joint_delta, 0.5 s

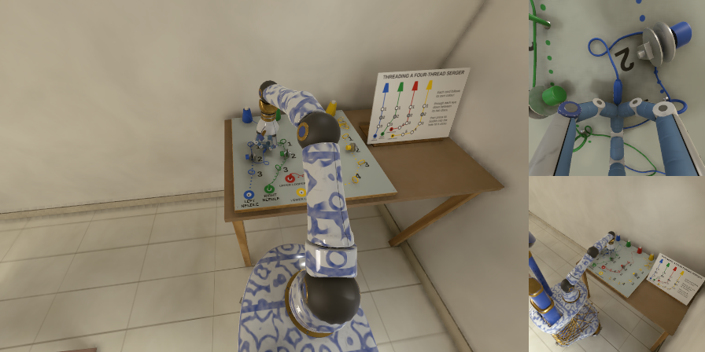R joints 7 53 26 57 -19 76 -21, 648 59 794, -6 3 -100, 81 58 -3, 0, tips 0 -7 133, 7 5 133, -6 4 133. Torso joints 367. Base. Head -6 51. Camera 15 142 1385, 62 -7 -78, -11 -99 0

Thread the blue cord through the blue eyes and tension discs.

R508460498559494458511500t500504498i495497497m503498498 B500500500 E501500
